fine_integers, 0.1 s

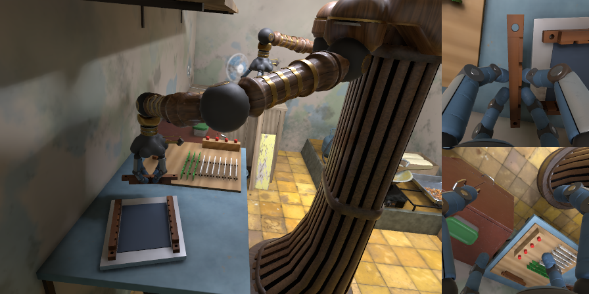R 372 -412 298, 0 0 -100, 0 100 0, 157, tips 0 -89 179, 89 0 179, 0 88 179, -88 0 179. L 676 317 90, 1 -1 -100, -94 35 -1, 29, tips 0 25 178, 24 -1 178, 1 -24 177, -24 1 178. Base. Camera 262 1150 665, 17 -89 -43, -97 -22 8
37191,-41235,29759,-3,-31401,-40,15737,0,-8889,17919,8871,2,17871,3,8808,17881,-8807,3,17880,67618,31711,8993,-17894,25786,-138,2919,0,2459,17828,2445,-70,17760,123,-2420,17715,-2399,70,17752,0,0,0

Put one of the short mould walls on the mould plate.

37183,-41199,29763,-1,-31391,-20,15752,0,-8926,17955,8911,2,17866,3,8837,17870,-8838,3,17869,66938,36850,8424,-18235,25556,8,1444,0,2002,17627,1839,286,17461,-87,-1814,17474,-1811,-203,17463,4,-6,-3
